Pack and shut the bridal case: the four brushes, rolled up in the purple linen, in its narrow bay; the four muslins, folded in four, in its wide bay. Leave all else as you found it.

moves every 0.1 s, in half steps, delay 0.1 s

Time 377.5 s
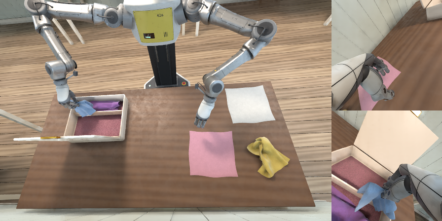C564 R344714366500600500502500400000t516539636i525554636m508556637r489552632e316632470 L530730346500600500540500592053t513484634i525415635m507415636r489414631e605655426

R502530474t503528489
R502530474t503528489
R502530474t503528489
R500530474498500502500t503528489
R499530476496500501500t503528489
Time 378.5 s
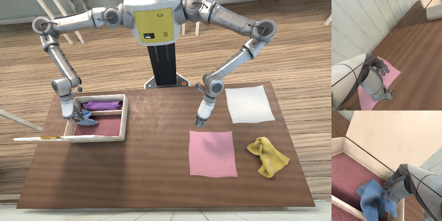C564 R345730352500600497502497400000t516539636i525554636m508556637r489552632e315650458 L530730346500600500540500592053t513484634i525415635m507415636r489414631e605655426

R501530476494500499500t503528489
R501530476494500499500t503528489
R502530474494500501500t503528489
R502530474494500501500t503528489
R502528474494500501500t503528489
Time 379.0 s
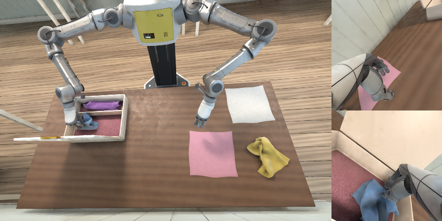C564 R345739343500600492502492400000t516539636i525554636m508556637r489552632e317662452 L530730346500600500540500592053t513484634i525415635m507415636r489414631e605655426

R501528476494502499500t503528489
R501528478492502499500t503528489
R501524482494500501500t503528489
R500520486496500501500t503528489
R501512490496500499500t503528489
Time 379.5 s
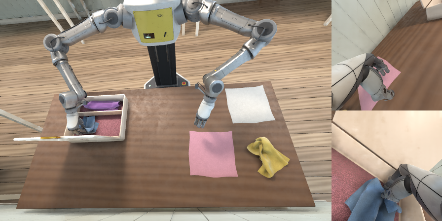C564 R345746337500599487502487401000t516539636i525554636m508556637r489552632e319671448 L530730346500600500540500592053t513484634i525415635m507415636r489414631e605655426

R501508494t503528489
Rt503528489
Rt503528489
Rt503528489
Rt503528489
Rt503527490
R501500504t502520493i497492497m498494496r500503500
R501498506502500500500t502512497i499498499m499497498
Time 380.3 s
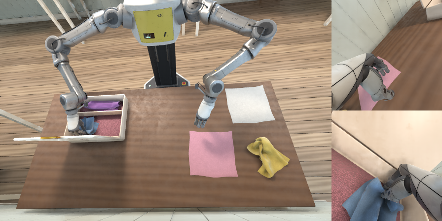C564 R345746336500599486502486401000t516539636i525554636m507556637r489552632e319672448 L530730346500600500540500592053t513484634i525415635m507415636r489414631e605655426

Rt501503499i500505500m499503498r500508500
R499498504502500500500t501506499i500503500m500500499r500504500
R501498506504500501500t501503498i501510501m499503498r500506500
R501496506t501506498i501506499m500500499r500501500
R501494504502500500500t501502498i501511499m500503499r500503500
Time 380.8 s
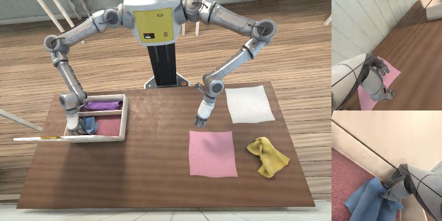C564 R345746337500599489502489401002t517542634i525560636m506559635r489560631e319670448 L530730346500600500540500592053t513484634i525415635m507415636r489414631e605655426

R501490504t500502499i500504499m500501500r500501500e499480494
R501480504504500501500t500497499i499504499m500505499r500504500e499474492
R501470504t499495500i499499500m500503500e499474494
R503464506506498499500t499492500i500502500m500506500r500506500
R507462511506500499500t499495501i500501501m500503501r500504500
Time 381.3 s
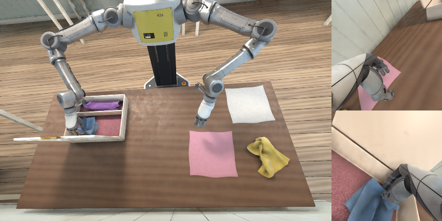C564 R345740338500600492502492400011t517538634i525566635m507564635r489564631e318663447 L530730346500600500540500592053t513484634i525415635m507415636r489414631e605655426

R512458514506500501500t499493501i500504500m500505501r500506500
R518458519t499497500i500502500m500502500r500503500
R519456521504500501500t499495500i500505500m500505500r500505500
R521458523504500499500t500499500i500501500m500501500r500501500
R523460521504500499500t499496500i500504500m500504500r500503500
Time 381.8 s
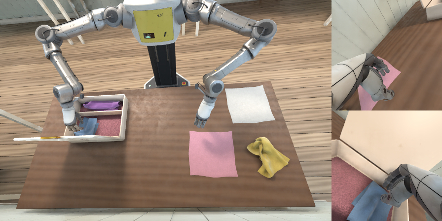C564 R350728343500600496502496400023t515531634i525571635m507570635r489571631e317654450 L530730346500600500540500592053t513484634i525415635m507415636r489414631e605655426

R521462521504500501500t500498500i500501500m500502500
R521466521504500501500t499495500i500505500m500505500r500505500
R518470517t500499500i500501500m500501500r500502500
R512478512t499496500i500504500m500504500r500504500
R507488509502500498500t499494500i500506500m500506500r500506500
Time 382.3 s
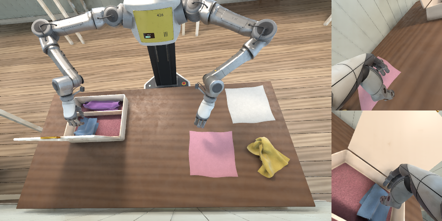C564 R354719347499600498502498400030t515528634i525574635m507574635r489575631e317649452 L530730346500600500540500592053t513484634i525415635m507415636r489414631e605655426

hold
hold
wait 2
R500502502
R495506503t500502500i500498500m500498500r500498500
R491512507t500505500m500499500
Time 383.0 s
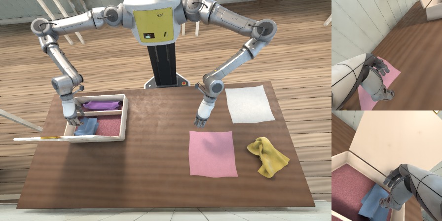C564 R355719348500600499502499400042t514522634i525580635m507580635r489581632e317648452 L530730346500600500540500592053t513484634i525415635m507415636r489414631e605655426

R487516508t500502500m500499500
R482522510502498500500t500501500r500497500
R479526509t500506499i500496500m500497500r500495500
R478528511t500501500i500498500m500499500r500499500
R476530513t501504500i500496500m500496500r500497500
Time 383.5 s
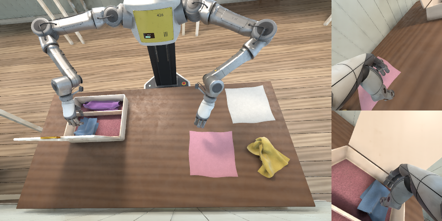C564 R351723349500600500503500400036t514525634i525577635m507578635r489576632e316649454 L530730346500600500540500592053t513484634i525415635m507415636r489414631e605655426

R476530511t500503500i500495500m500495500r500496500
R478532511i500495500r500495500
R480532511t501503500i500495500m500495500r500495500
R480534511502500502500t500503500i500495500m500495500r500495500
R484536512t500503500m500495500r500496500
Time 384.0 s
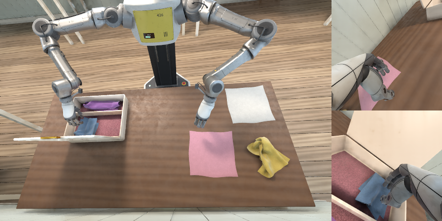C564 R344733353500600501503501400023t515531634i525570636m507571635r489570632e315651456 L530730346500600500540500592053t513484634i525415635m507415636r489414631e605655426

R486540512500500500500t500503500i500495500m500495500r500496500
R486542512t501503500i500497500m500496500
R490540511t501503500
R495536505t500503499i500497499
R497530504t501508498i499495498m500497499
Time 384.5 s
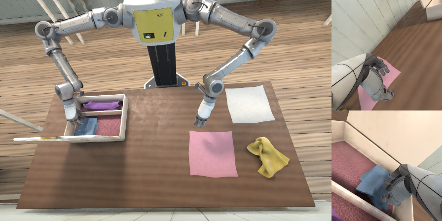C564 R340743355500600501503501400013t516535634i525564636m507565635r489565632e315657457 L530730346500600500540500592053t513484634i525415635m507415636r489414631e605655426

R500520502t500501501i500501500m500499500
R502512502t500501500i499500500m500499500
R502506502t500505499i500498500m500499500
Rt500499500i500501500m500501500
Ri501502501
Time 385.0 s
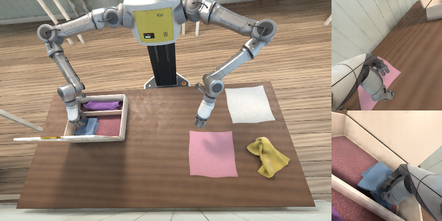C564 R340747355500600501503501400007t517539633i524562635m507563635r489565632e315659456 L530730346500600500540500592053t513484634i525415635m507415636r489414631e605655426

hold
hold
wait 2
R500502502
hold
R500504502
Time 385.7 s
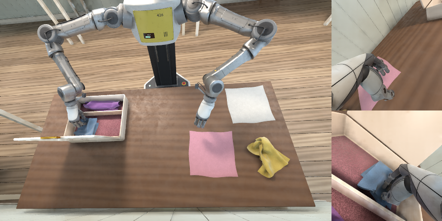C564 R340748355499600501503501400010t516538634i525564636m507564635r489565632e315659456 L530730346500600500540500592053t513484634i525415635m507415636r489414631e605655426

hold
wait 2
R502500500
R500502498
R499504496
R495504493
